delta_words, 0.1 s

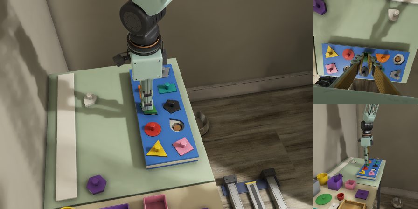R -34 782 629, 0 100 0, -15 0 99, 16. Camera 1644, 0 79 62, 100 0 0

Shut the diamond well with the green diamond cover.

R down 4 close 5
